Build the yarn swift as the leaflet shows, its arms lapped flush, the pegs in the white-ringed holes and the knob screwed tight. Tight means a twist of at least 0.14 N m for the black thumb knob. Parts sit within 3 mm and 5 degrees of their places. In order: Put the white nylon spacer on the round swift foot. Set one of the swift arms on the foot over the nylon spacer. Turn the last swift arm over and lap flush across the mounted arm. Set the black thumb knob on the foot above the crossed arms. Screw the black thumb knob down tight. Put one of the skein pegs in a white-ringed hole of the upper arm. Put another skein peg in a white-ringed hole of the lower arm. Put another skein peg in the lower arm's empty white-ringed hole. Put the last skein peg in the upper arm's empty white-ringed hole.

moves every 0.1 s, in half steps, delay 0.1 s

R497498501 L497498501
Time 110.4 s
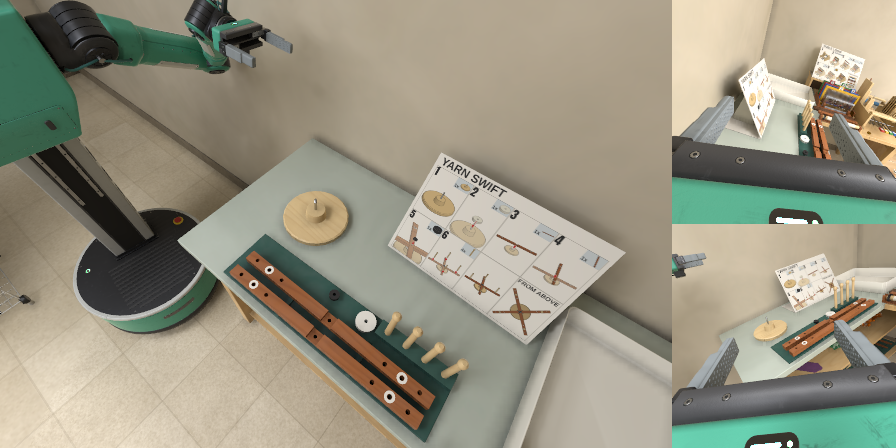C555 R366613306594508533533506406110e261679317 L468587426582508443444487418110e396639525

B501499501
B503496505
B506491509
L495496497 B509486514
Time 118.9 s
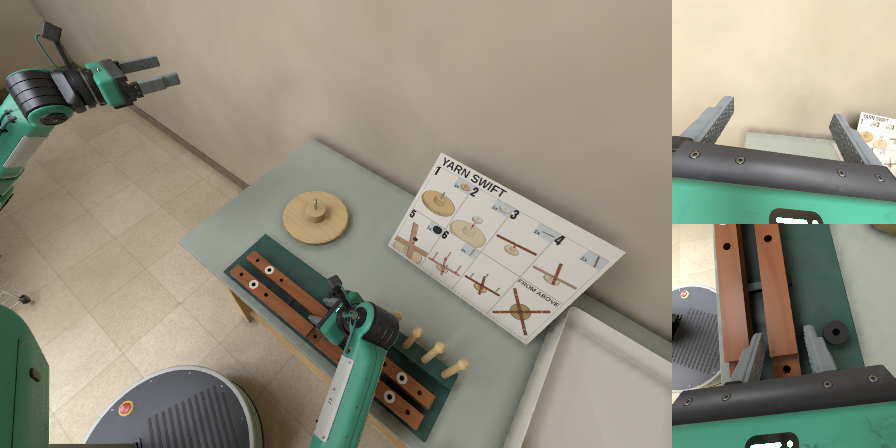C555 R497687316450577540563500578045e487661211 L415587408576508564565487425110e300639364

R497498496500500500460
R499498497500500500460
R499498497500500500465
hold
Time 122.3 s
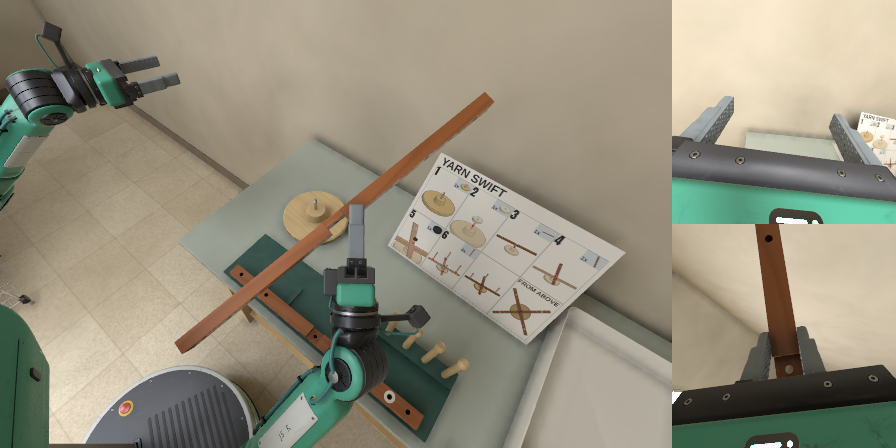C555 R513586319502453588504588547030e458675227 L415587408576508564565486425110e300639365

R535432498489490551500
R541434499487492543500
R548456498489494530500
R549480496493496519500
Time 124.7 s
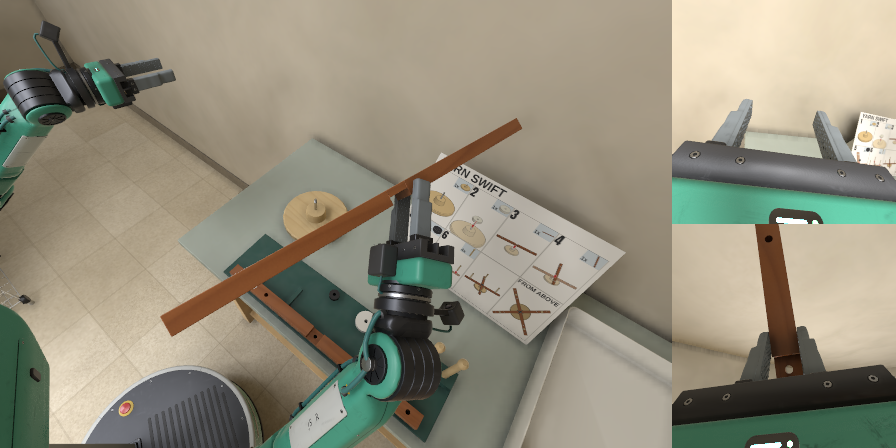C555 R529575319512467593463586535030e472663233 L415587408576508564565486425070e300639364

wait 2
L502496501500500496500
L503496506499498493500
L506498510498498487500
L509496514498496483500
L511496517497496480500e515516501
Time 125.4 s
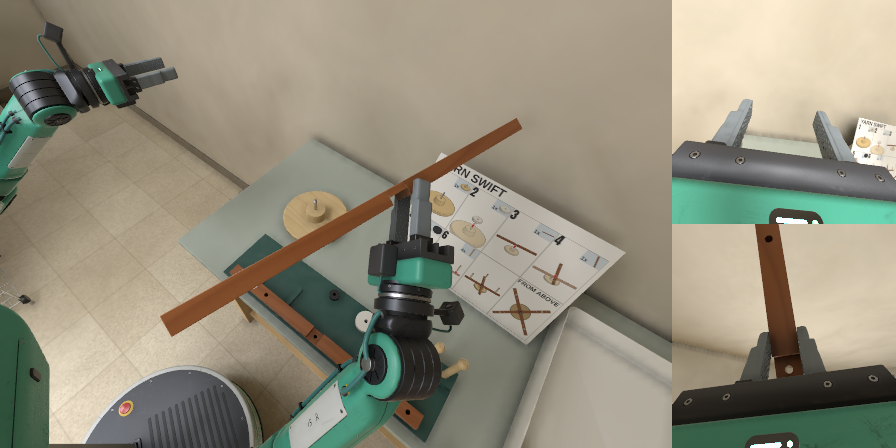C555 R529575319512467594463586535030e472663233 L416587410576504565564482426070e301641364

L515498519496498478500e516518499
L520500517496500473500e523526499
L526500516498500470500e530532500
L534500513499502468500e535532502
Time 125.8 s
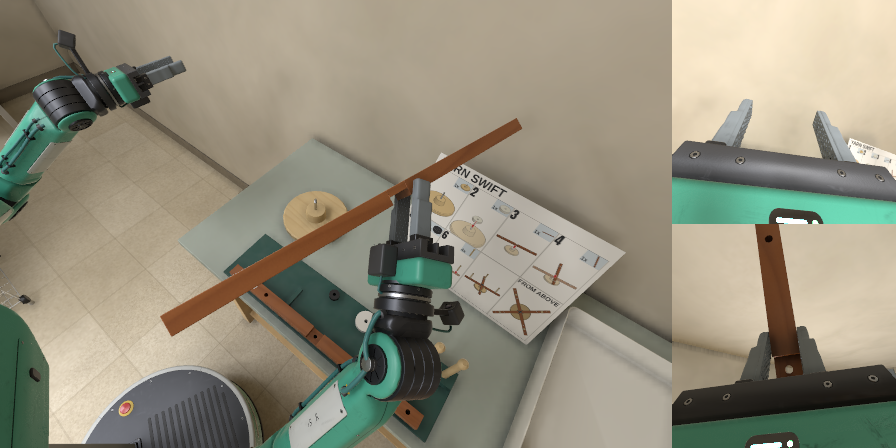C555 R529575319512467593463586535030e472663233 L419587414575494566562469428070e305645364

L542502506497506467500e540534501
L552506500499512468500e546536502
L563506488500516469500e553536503
L575508473500522469500e558536505
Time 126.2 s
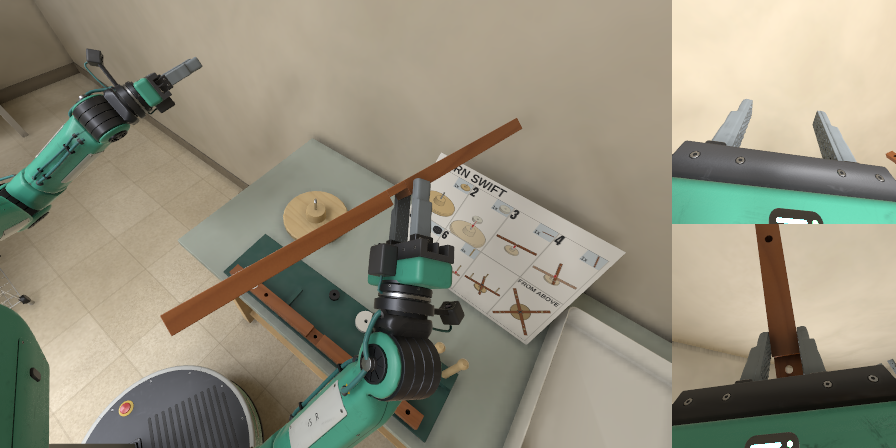C555 R529575319512467593463586535030e472663233 L429588416574477563549454426070e314652364

L587508458502528470500e564534506
L598510441502534474500e569530506
L611512420505540478500e574526509
L621518398507546483500e580522510
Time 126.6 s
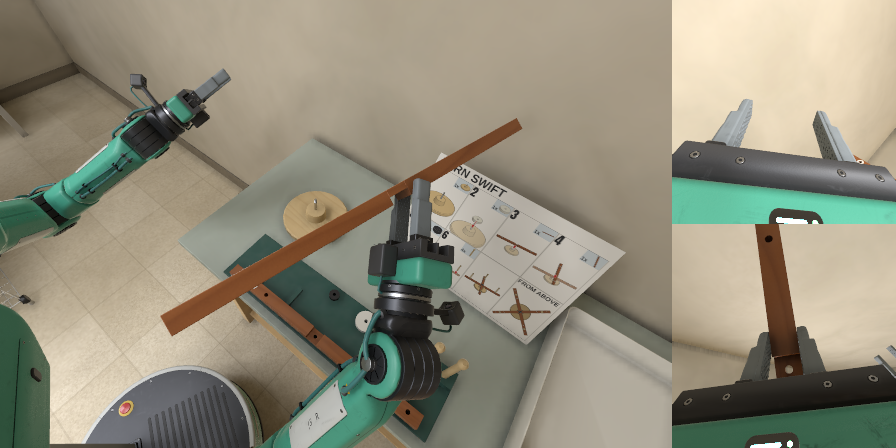C555 R529575319512467593463586535030e472663233 L448590408578460548523447419070e327660365

L627526377509552491500e582520511
L628534357510556498500e587512511
L628544341510560507500
L623556325514562516500e590500513
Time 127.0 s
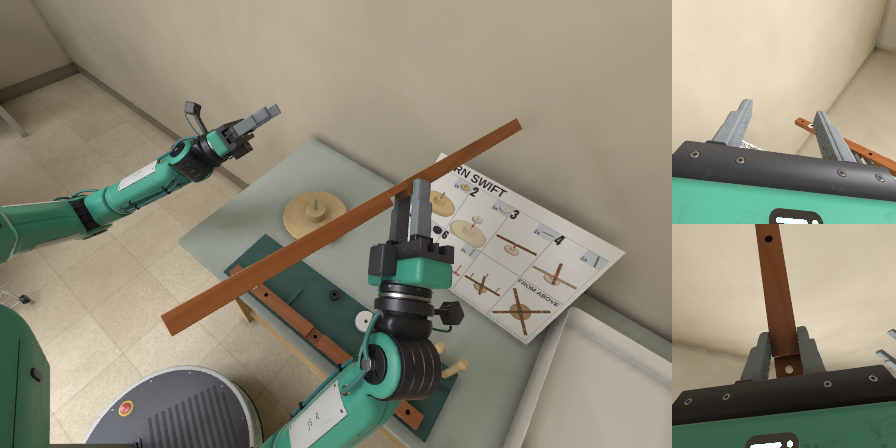C555 R529575319512467593463586535030e472663233 L475595383585450516487451414070e345665367

L613568317517560524500e591494516
L600584315519556532500e591486516
L587598320523552539500e590480513
L572610330524548544500e588474512
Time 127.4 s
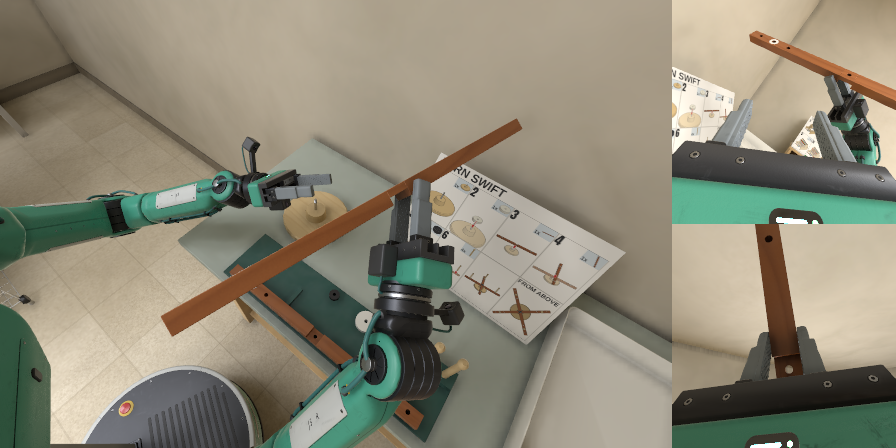C555 R529575319512467593463586535030e472663233 L500610344589465472458455421070e365664369

L559620348529540549500e587470511
L547628371532530551500e585466510
L536628397537520551500e581462508
L526626423538512549500e575460507
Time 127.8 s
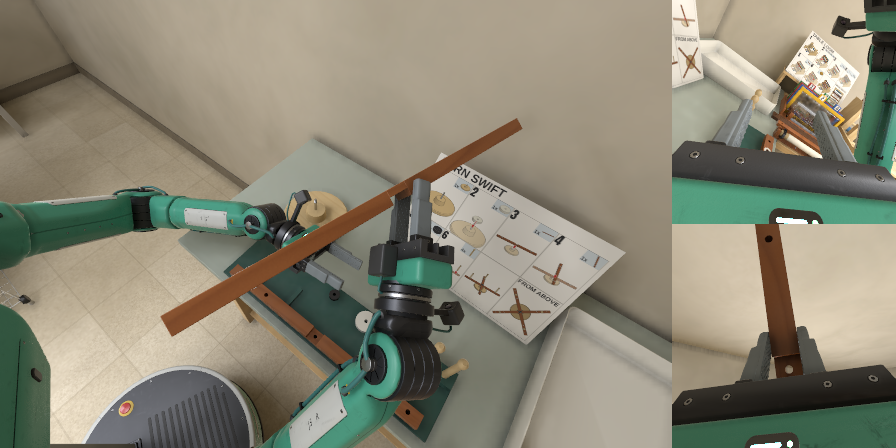C555 R529575319512467593463586535030e472663233 L514635311582504442450455426070e383659370

L520620449540504545500e571458506
L517608475541498539500e565458505
L514596494542492533500e560458502
L512582511540488527500e554460501
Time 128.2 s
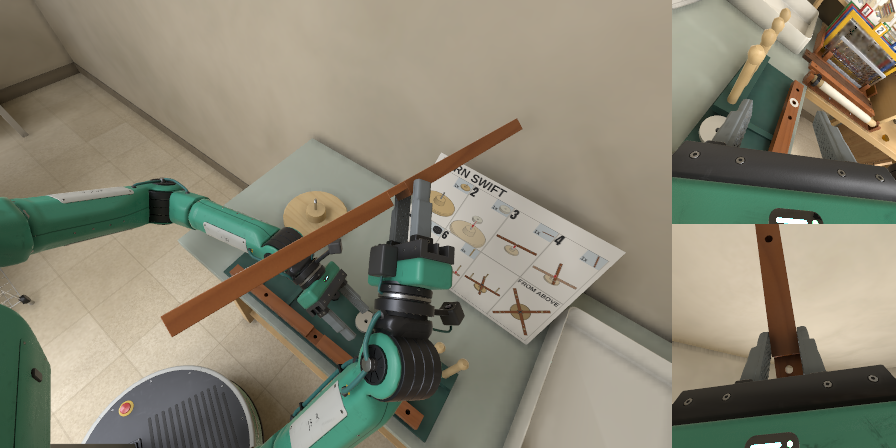C555 R529575319512467593463586535030e472663233 L519662299571545446460463416070e398650371

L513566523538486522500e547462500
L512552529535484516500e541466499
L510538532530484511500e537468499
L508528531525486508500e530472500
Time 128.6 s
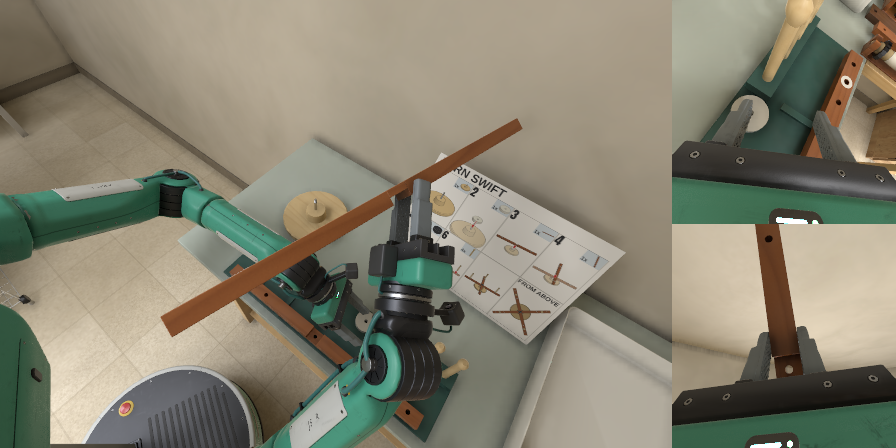C555 R529575319512467593463586536030e472663233 L523677303566568469474483405070e408643372

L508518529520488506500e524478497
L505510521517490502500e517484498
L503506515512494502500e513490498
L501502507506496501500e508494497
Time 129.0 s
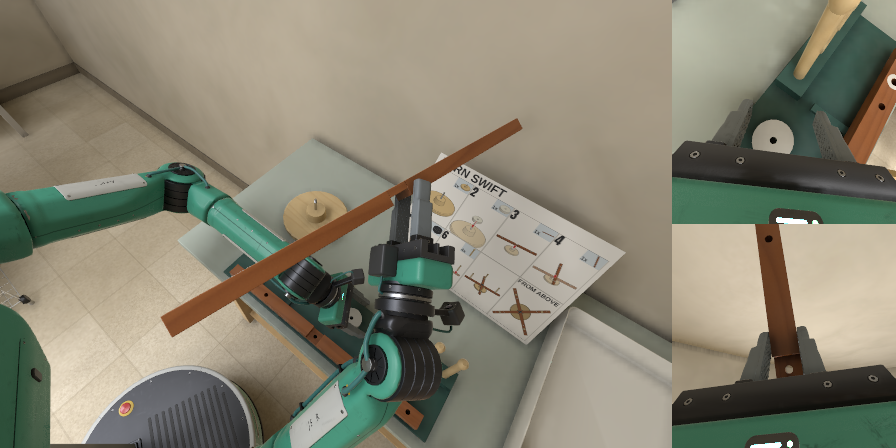C555 R529575319512467593463586535030e472663233 L525682310565574487483497401070e413638372

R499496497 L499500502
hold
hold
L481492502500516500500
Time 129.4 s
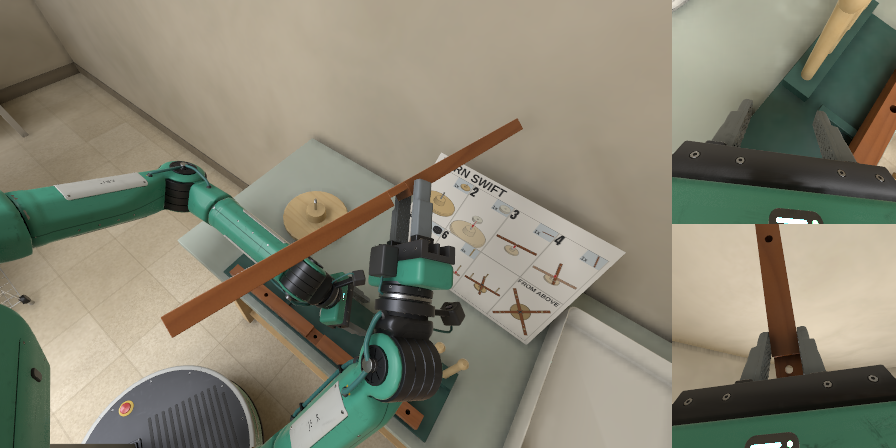C555 R529575319512467593463586535030e472663233 L525683311565575490485500401070e413637371

L464486504500532500500
L455484508500544500500
L454486506499554502500
L455488504499558502500
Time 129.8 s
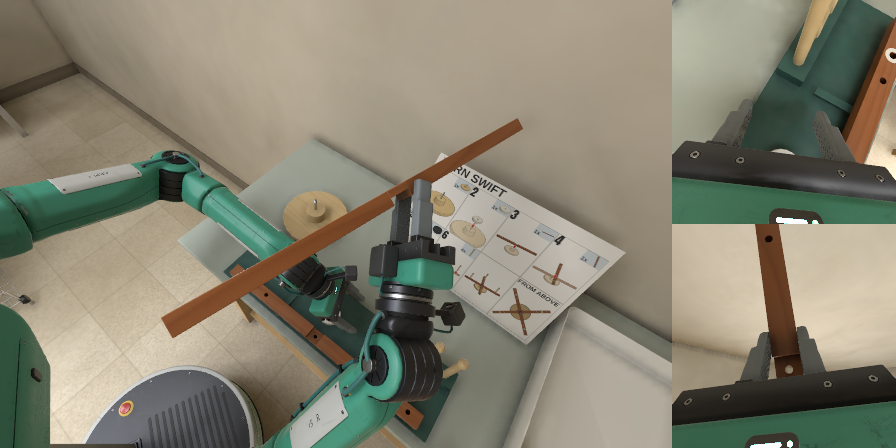C555 R529575319512467593463586535030e472663233 L519681312562575478466500406070e408632377

L455486504500558500500
L453488503500554500500
L455494504499546502500
L470506500499530502500
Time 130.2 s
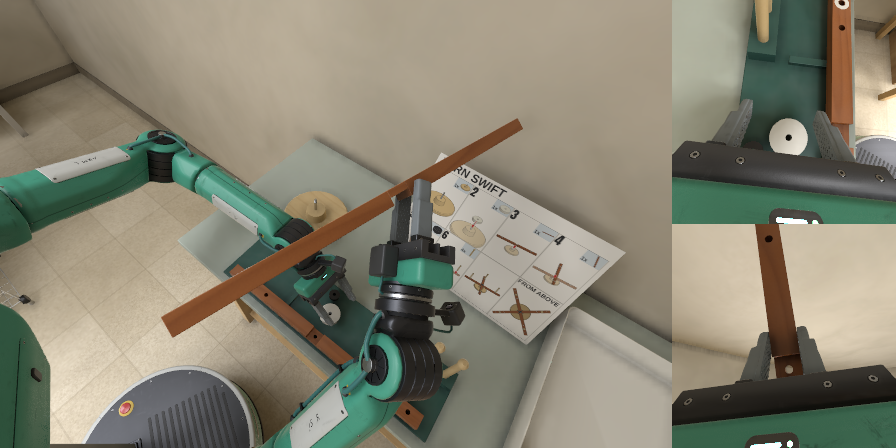C555 R530575319512467593463586535030e472663233 L510679313548576455431501428070e403625384

L486516497500514500500
L496512495500506500500
hold
hold
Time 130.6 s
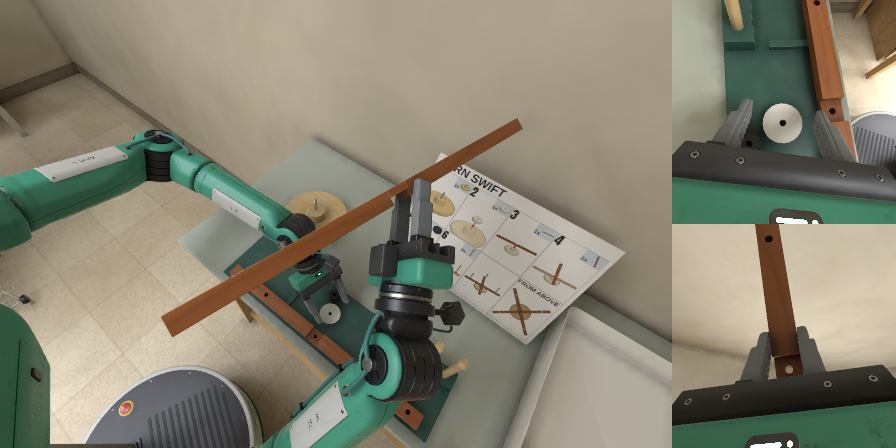C555 R529575319512467593463586535030e472663233 L506681314540576448421500439070e401626384

hold
L496514495500512500500
L495528493502522501500
L497532494502518501500
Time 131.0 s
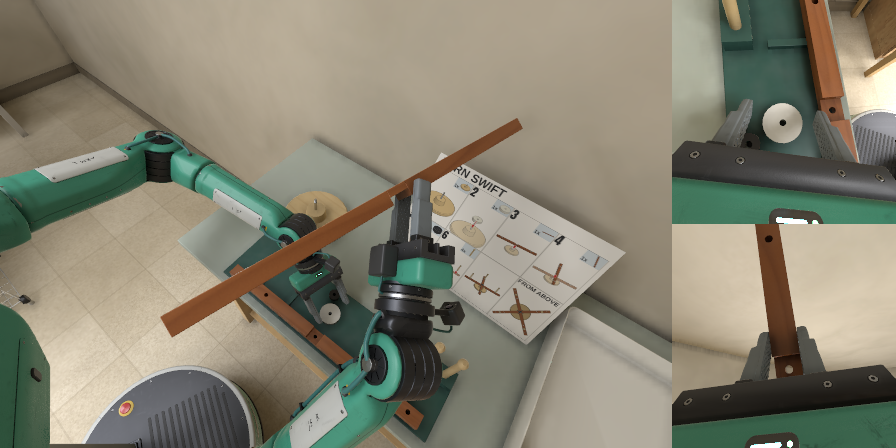C555 R529575319512467593463586535030e472663233 L505684313537576446417500444070e402628383

L497528496500508500500
L496518498
hold
hold
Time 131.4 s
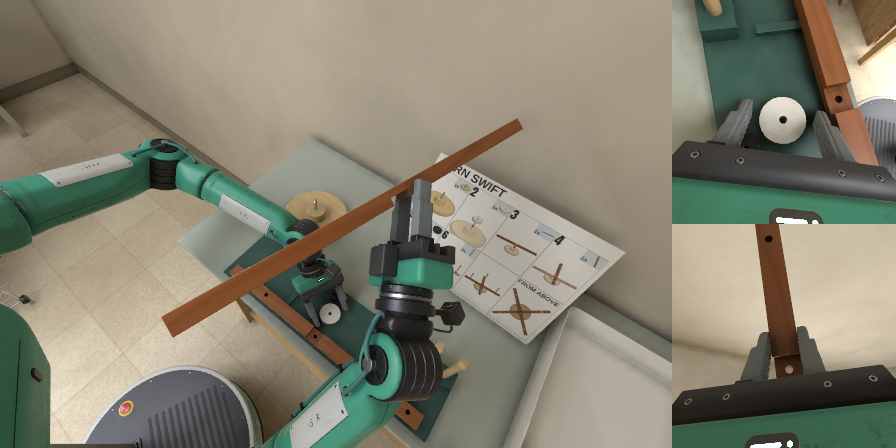C555 R530575319512467593463586535030e472663233 L505689313533576444414500449070e403630382

L498498499500500500460
L498498499500500500460
L498498499502500501460
L499498497502500501460
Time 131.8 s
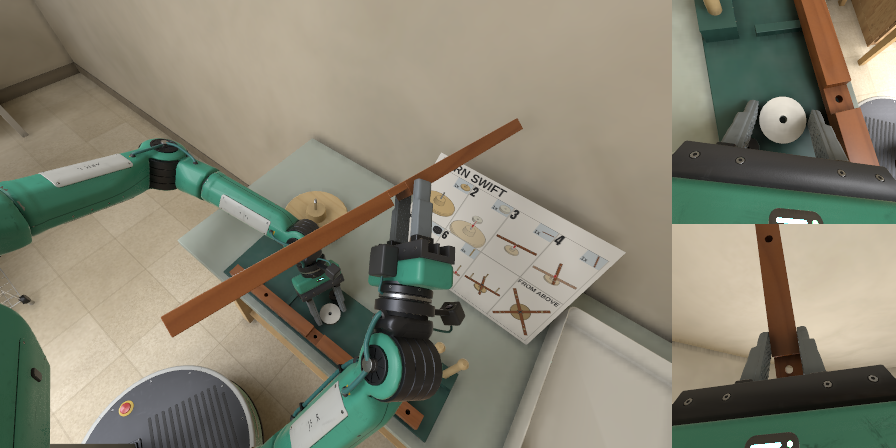C555 R529575319512467593463586535030e472663233 L505689313533576444414500449050e403630382

L499498497500500500490
L499498497500500500490
L499498497500500500490
hold
hold
L498498499
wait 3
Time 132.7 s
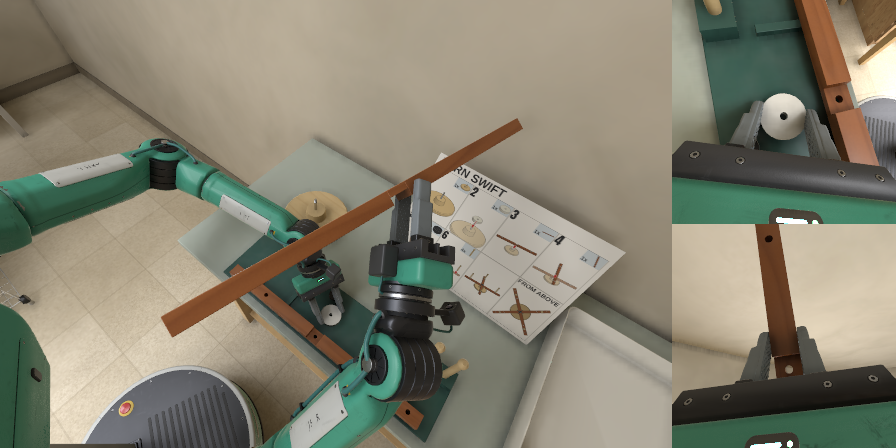C555 R529575319512467593463586535030e472663233 L505689313533576444414499449047e403630382

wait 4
L499476502
L497450505501498498500
L492432523501488498500
L487430543500476500500e467456533
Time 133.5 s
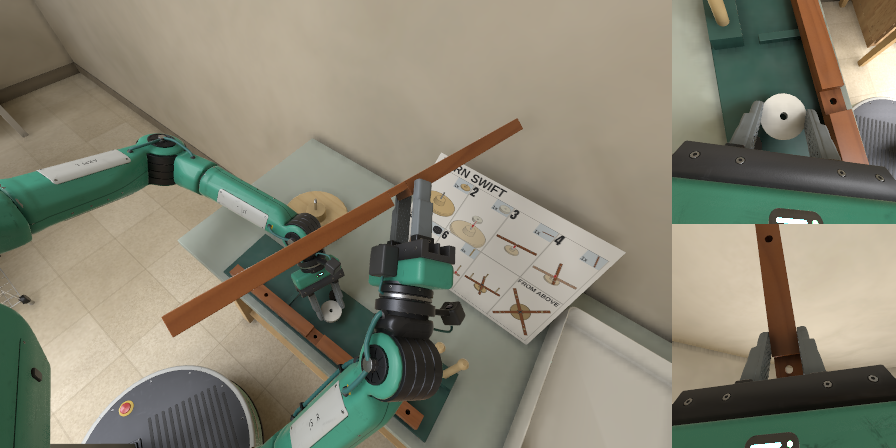C555 R530575319512467593463586535030e472663233 L505682314534576445415500447047e402627383

L483432568500458500500
L479442584500444500500
L474450593500438500500
L474456594500436500500
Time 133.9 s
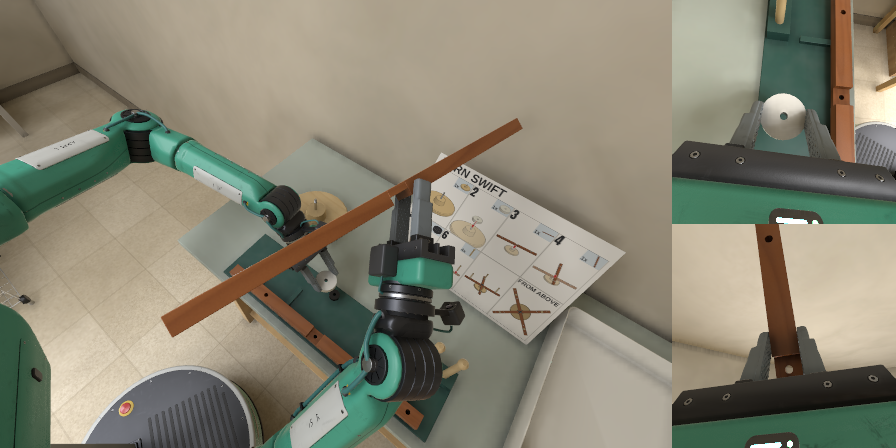C555 R529575319512467593463586535030e472663233 L501669330551576459438500422047e391618391

L474460597500434500500
L473462599500434500500
L471466600500434500500
L469468599500436500500
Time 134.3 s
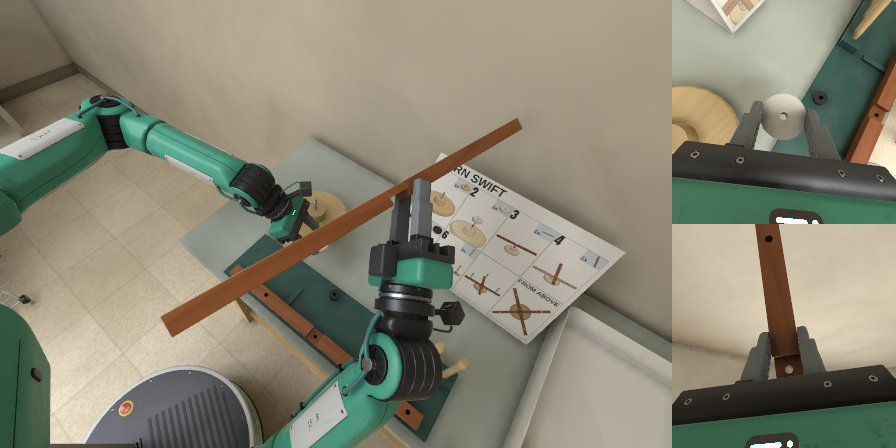C555 R529575319512467593463586535030e472663233 L495660355564576491487499401047e374612397

L467472602500434500500
L465478601502436501500e473492504
L466488595502444501500e478490504
L469500585500456500500e478494502
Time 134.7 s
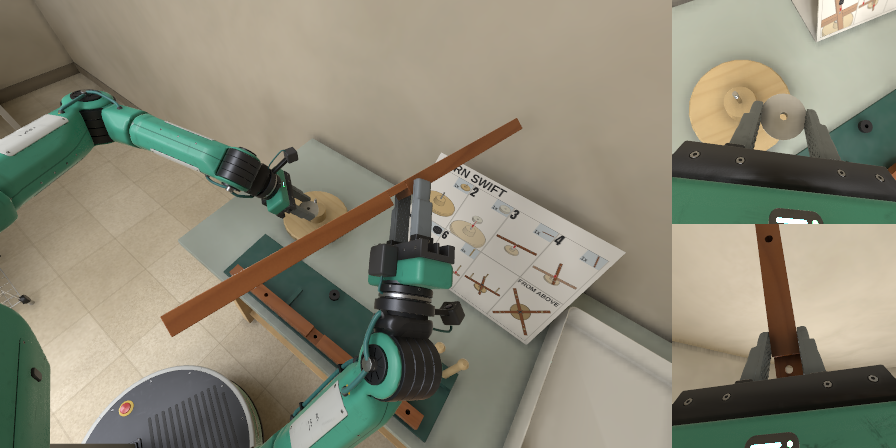C555 R529575319512467593463586535030e472663233 L488656377562576520532499405047e366610398

L476522564500472500500
L485538537502486501500
L493540514
L497534501
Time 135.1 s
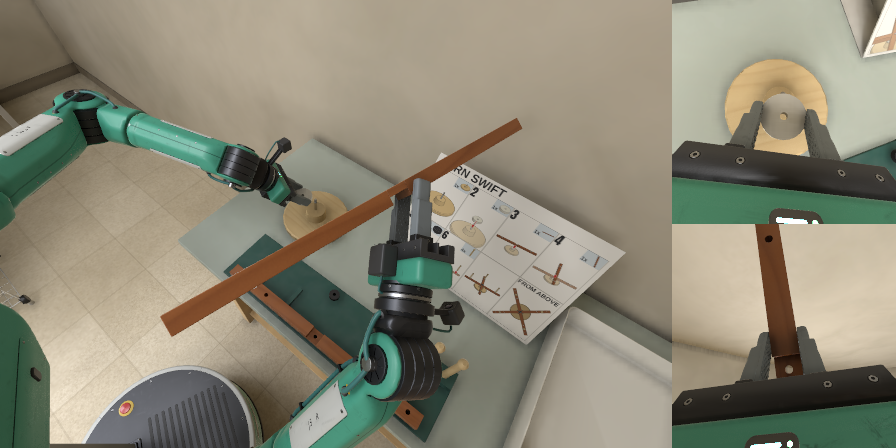C555 R529575319512467594463586535030e472663233 L485662387558576529545500410047e363611398

L499518497
L499504497
hold
hold
L510498503
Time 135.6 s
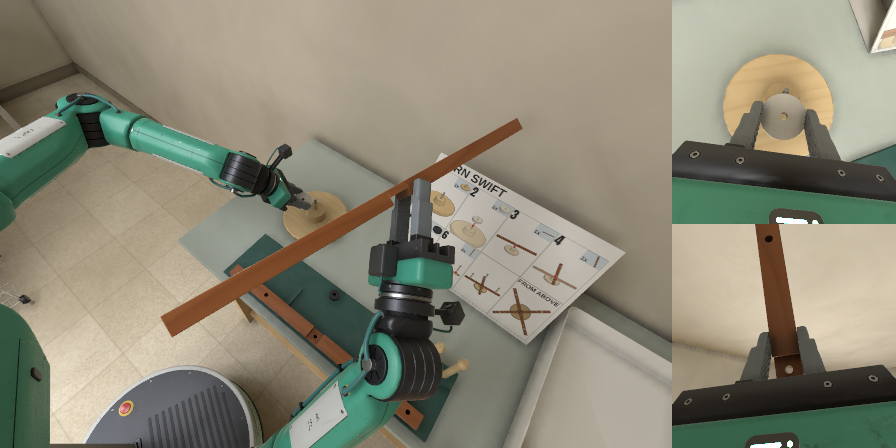C555 R529575319512467593463586535030e472663233 L485665387558576529544500410047e363613398

L522498509
L530498511
L529496513
L525496508
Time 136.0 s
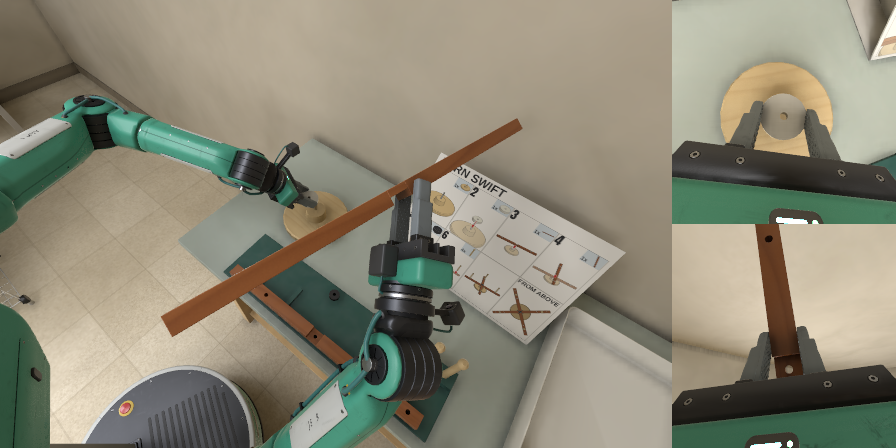C555 R530575319512467594463586535030e472663233 L490666389558576529544500410047e367614397

L517498507
L510500503
L503502499
L499506497
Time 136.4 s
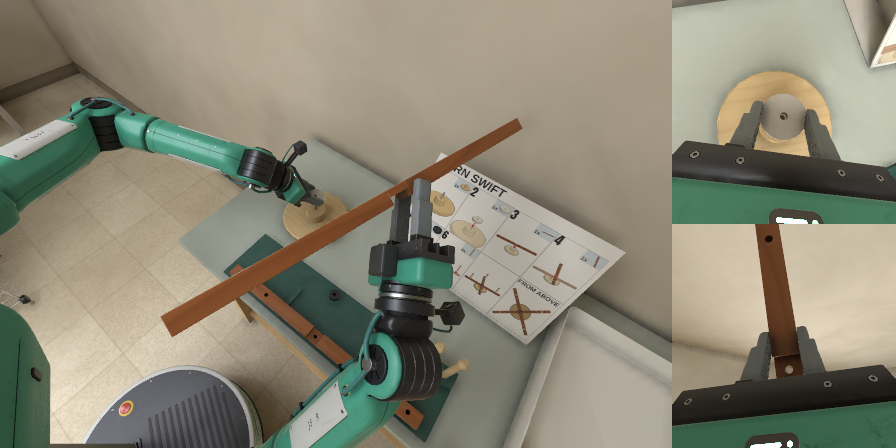C555 R529575319512467593463586535030e472663233 L493666391558576529544500410047e370614397

L499506497
L499506497
L499506497
L499504497
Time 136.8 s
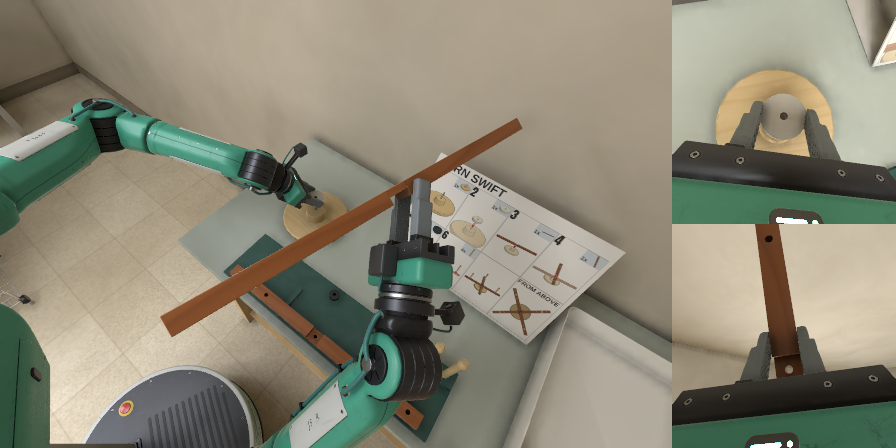C555 R529575319512467593463586535030e472663233 L493668391558576529544500410047e370615397

hold
hold
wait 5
L497510496e504500500
L497524496e505506498
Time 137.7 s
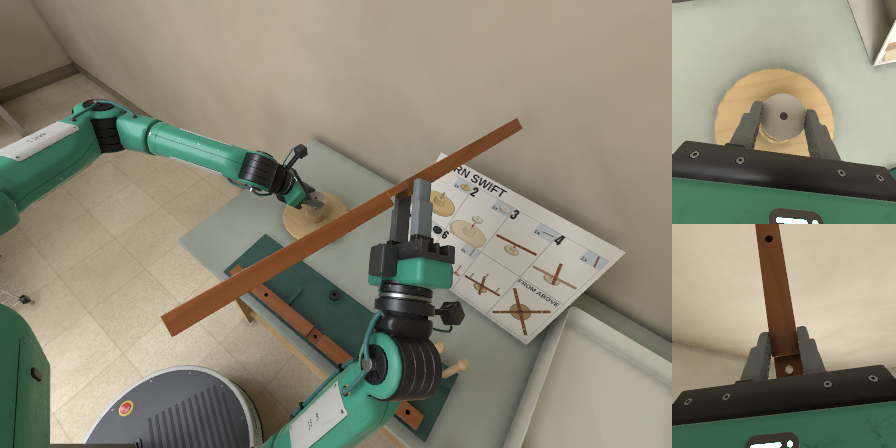C555 R529575319512467593463586535030e472663233 L493668391558576529544500410047e370615396

L499532497e506512497
L499538497
L499532497
L499524497500500500517
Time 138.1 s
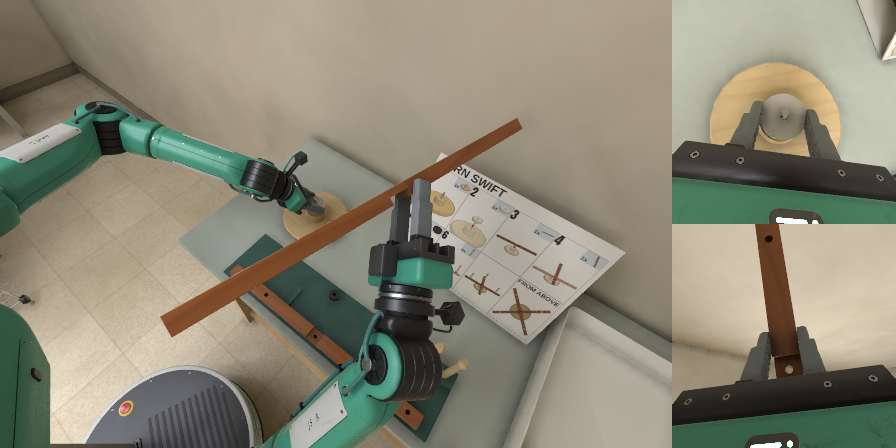C555 R529575319512467594463586535030e473663233 L493675391558576529544500410047e371617396

L497512496
hold
hold
hold
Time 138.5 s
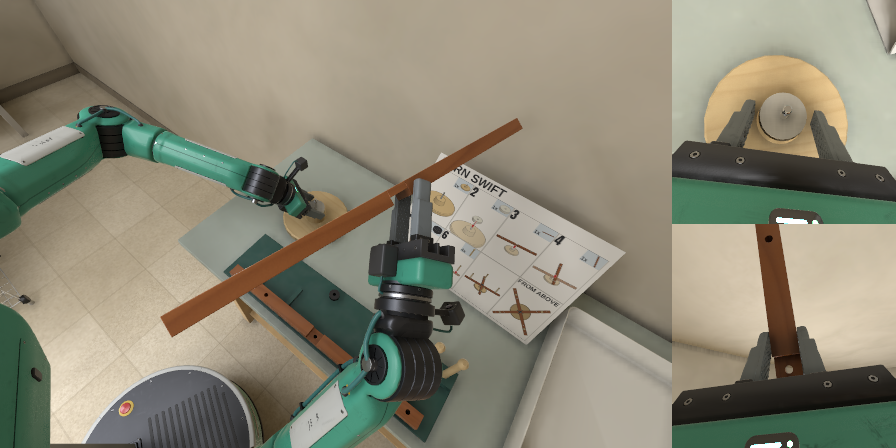C555 R529575319512467593463586535030e473663233 L493679391558576529544500410064e371619396

hold
L487480491
L473462482
L469452473500502500500
L473450461500504500486
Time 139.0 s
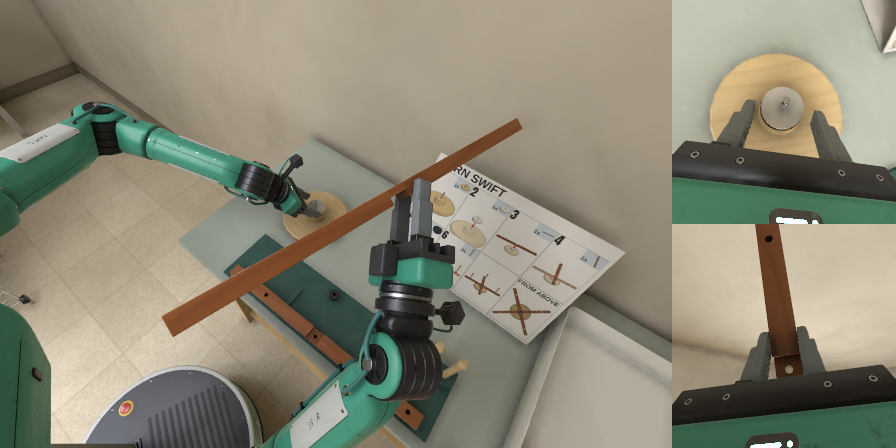C555 R529575319512467593463586535030e473663233 L489674389558576529544500410064e368617396

L488454435500514500500
L506464411500526500500e515490501
L518474392500538500500e530492500
L522482383501546503500e535500498
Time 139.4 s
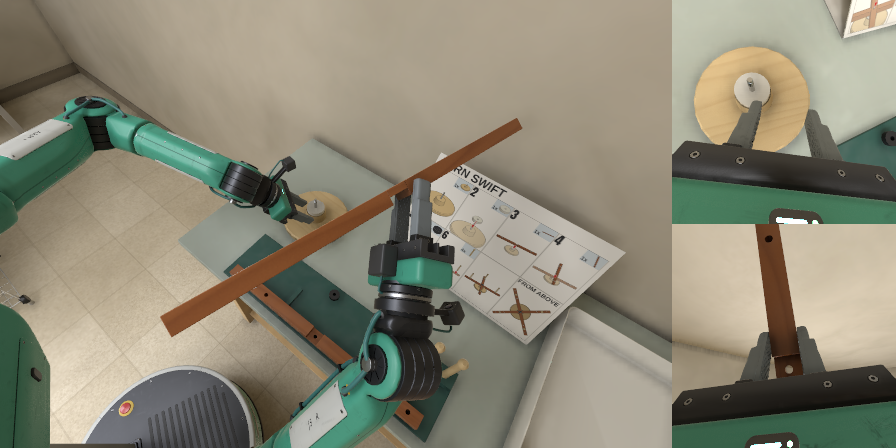C555 R529575319512467593463586535030e472663233 L488665374562576520531500405050e367614397

L522490380501550503500e543500495
L521492378499552502500
L515496379499550502500
L512500378500550500500
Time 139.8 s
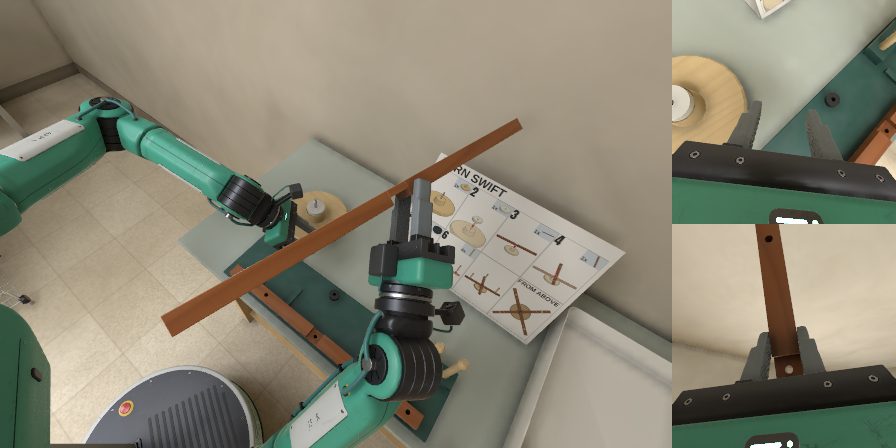C555 R529575319512467593463586535030e473663233 L492663348564577497495500400050e375614396

L507504378500552500500e554504487
L502508379499550502500e557502485
L495514380499548502500e559506481
L490522384499546502500
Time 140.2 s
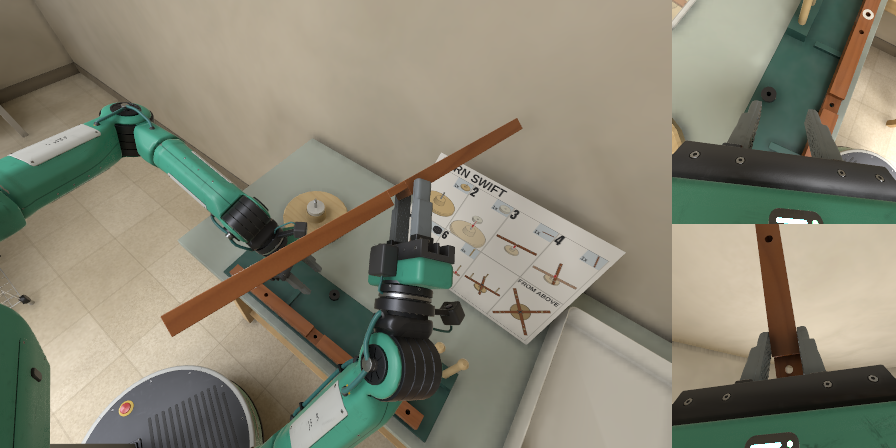C555 R529575319512467593463586535030e472663233 L493665322558577474459500409050e386615394

L488534406500534500500
L487546430500522500500
L490546459500512500500
L493542483
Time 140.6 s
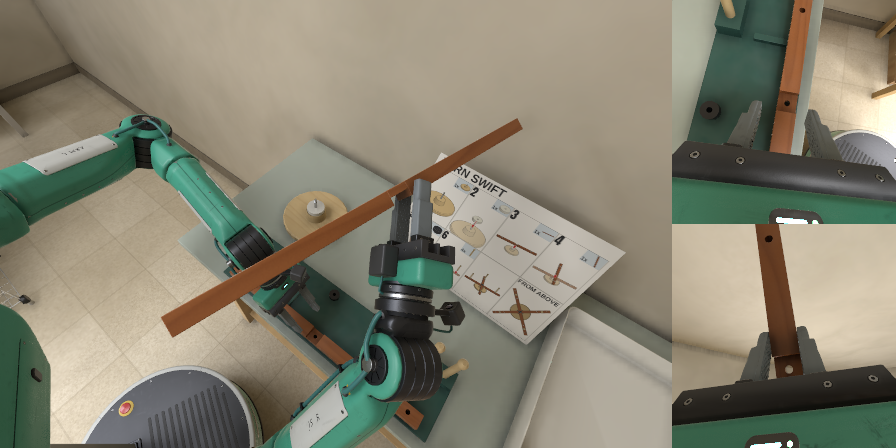C555 R529575319512467593463586535030e472663233 L491673304550578462439500421050e395620389

L497524494
hold
hold
L500498500
L500500500
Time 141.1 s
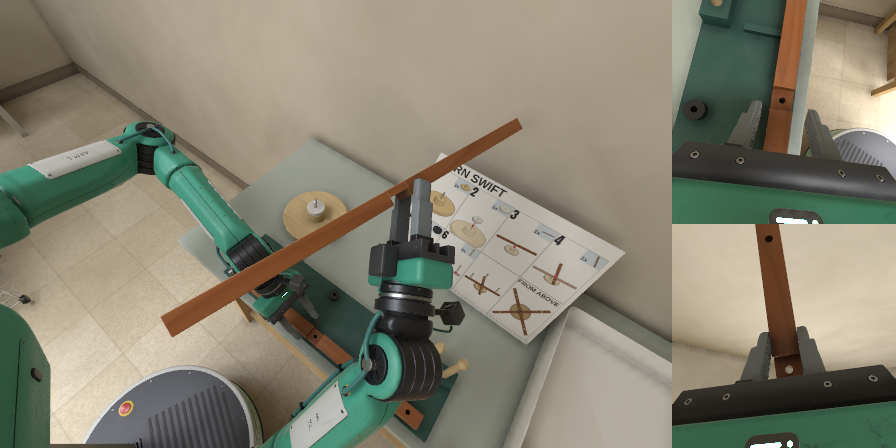C555 R529575319512467593463586535030e472663233 L490678303550578461439500421050e396623388

L499512502502500501500
L498524504
L497528501
L498526499
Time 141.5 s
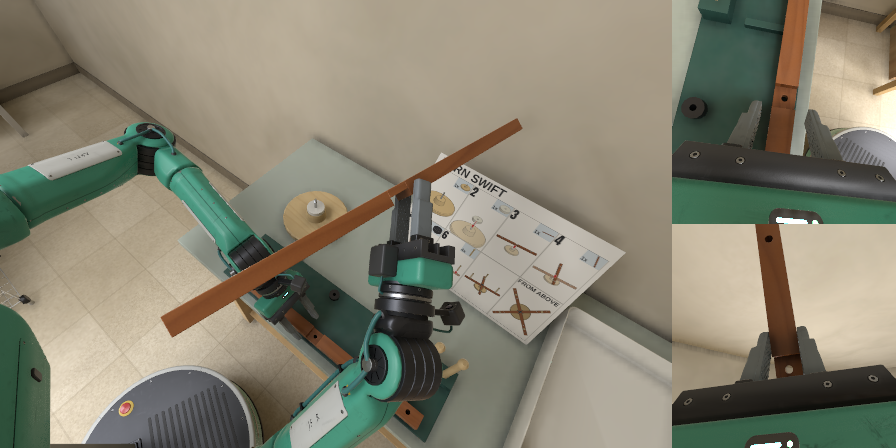C555 R529575319512467593463586535030e472663233 L491681304550578462439500421050e395624388

L498516499
hold
hold
L497498496500500500460
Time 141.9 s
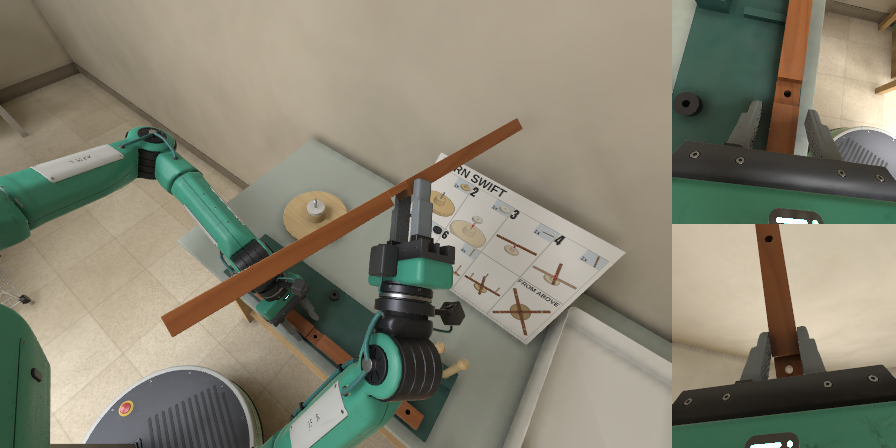C555 R529575319512467593463586535030e472663233 L491685304550578462439501421050e395626387

L499498497500500500460
L499498497500500500462
hold
hold
hold
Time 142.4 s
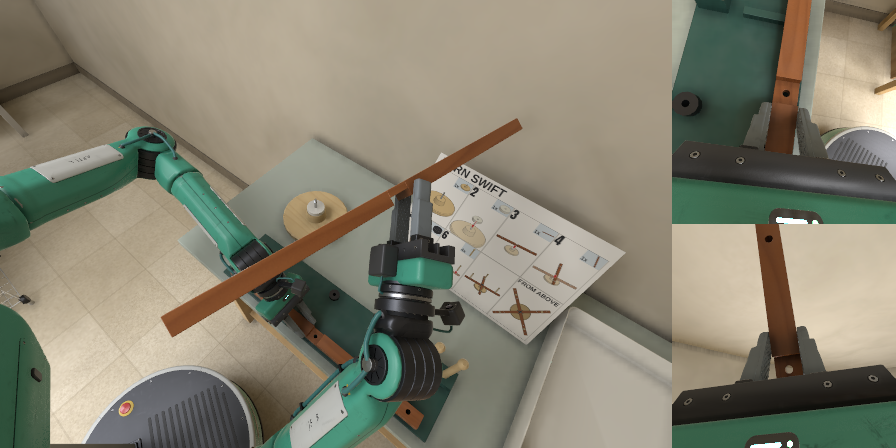C555 R529575319512467593463586535030e472663233 L490685304550578462439500421029e395626387

L499476497e507484504
L500454500e507472508
L500438509501502498500e501464512
L495432522501504498500
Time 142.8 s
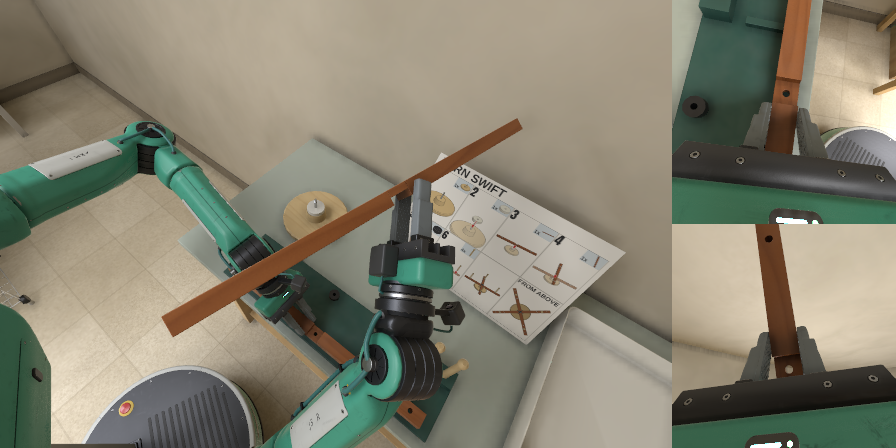C555 R530575319512467593463586535030e473663233 L491679305549578462438500421029e396623388

L494432546500510500500
L493440571500516500500
L492448586498520499500
L490458594498520499500
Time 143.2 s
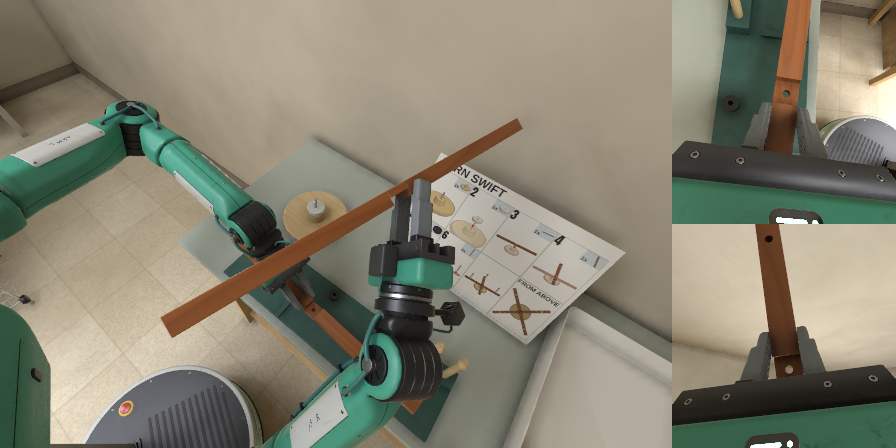C555 R529575319512467593463586535030e472663233 L489666316546578458431501427029e390613393

L490464596500520500500
L490468596500522500500
L489470596500522500500
L489474596500522500500
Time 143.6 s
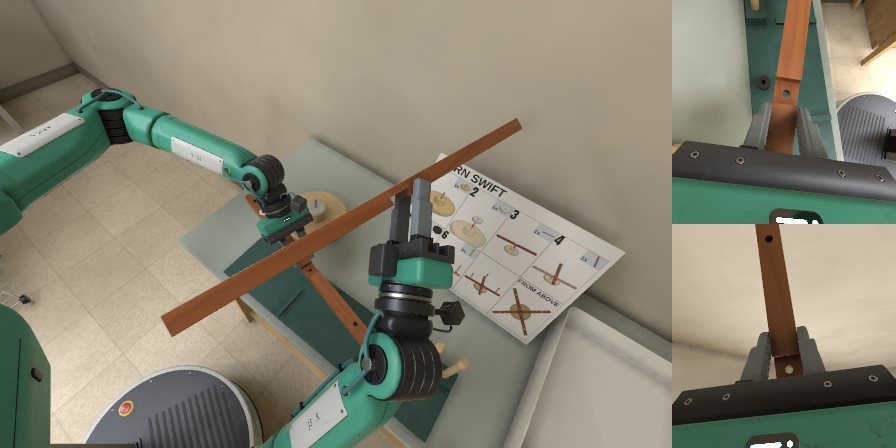C555 R529575319512467594463586535030e472663233 L488659338538578450420500440029e380609397

L490476596500520500500
L490478598500516500500
L490480601500512500500e499490502
L490484601500506500500e504488502
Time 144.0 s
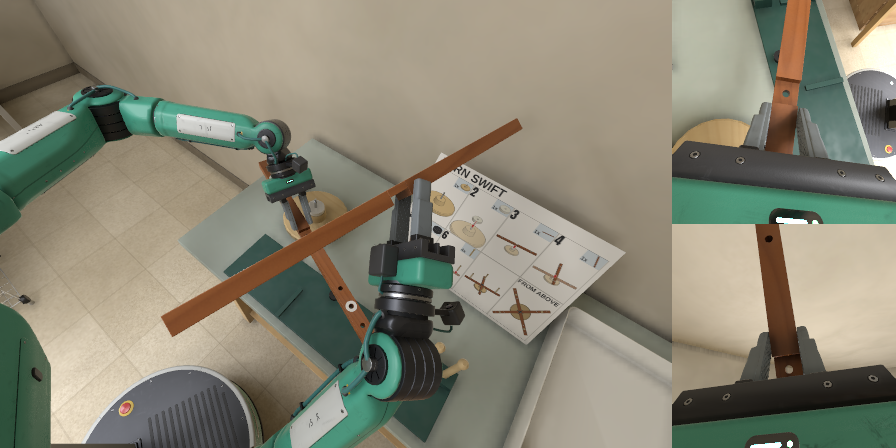C555 R529575319512467594463586535030e472663233 L486654360530578445412500452029e376608397

L493486600
L493492600
L492504593
L493518579
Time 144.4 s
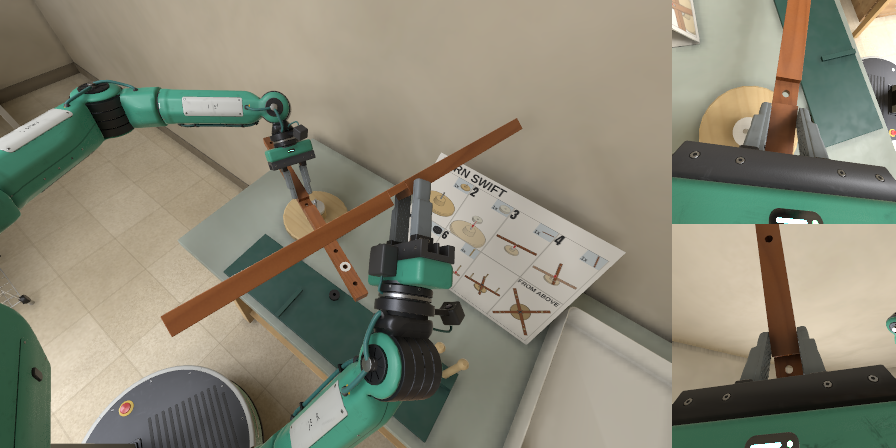C555 R529575319512467594463586535030e473663233 L484653382529578444411500454029e375606398

L495532554
L498542530
L499540511
L500532500
